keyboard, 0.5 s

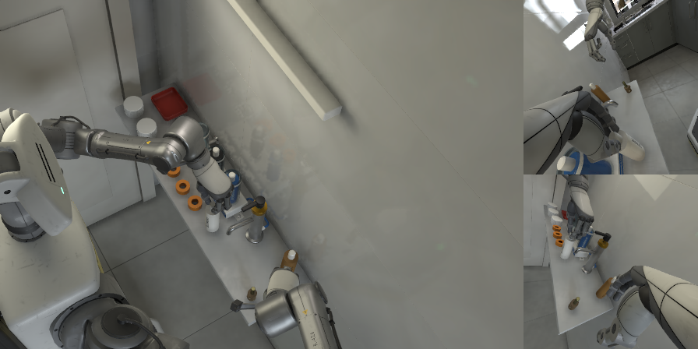R 146 1418 490, -1 100 0, 30 0 95, 60, tips 12 13 134, 26 88 135, 7 89 135, -11 43 71. L -10 1466 755, 0 100 0, -79 0 61, 11, tips 16 -35 134, 26 -62 136, 7 -62 136, -11 -44 68. Base. Camera 1600, 7 86 50, 100 -8 0

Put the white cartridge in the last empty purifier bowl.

L> a3 r20 w4 q1 x11 ring 0 -1 -2
